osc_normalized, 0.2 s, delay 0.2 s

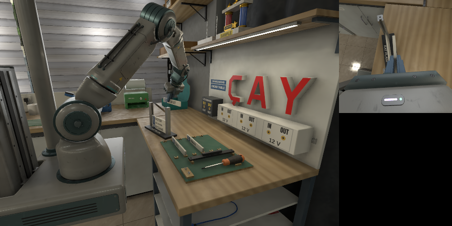R 455 455 1107, -16 54 -83, 96 27 -1, 7. Base. Camera 193 -513 1285, 25 93 -25, 96 -27 -2

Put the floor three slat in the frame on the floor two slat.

[-0.132, 0.154, -0.019, 0.010, -0.001, 0.032, 1.00, 0.000, 0.000, 0.000]
